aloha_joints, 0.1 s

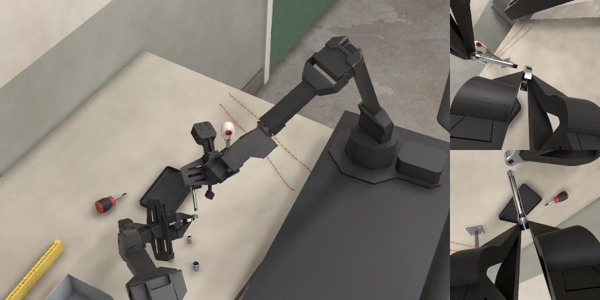R joints 59 24 95 -43 58 120, 408 -129 901, 58 -17 -80, 55 80 23, 11. L joints 43 55 69 82 57 3, 394 -65 835, -27 -87 -41, -36 48 -80, 7. Camera -194 933 2268, 30 -63 -72, -90 -44 0
[0.743, 0.952, 1.213, 1.427, 0.986, 0.058, 0.11, 1.022, 0.424, 1.653, -0.756, 1.020, 2.092, 0.17]

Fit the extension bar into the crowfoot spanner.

[0.767, 0.897, 1.281, 1.489, 0.867, -0.001, 0.03, 1.011, 0.446, 1.605, -0.747, 1.074, 2.062, 0.10]
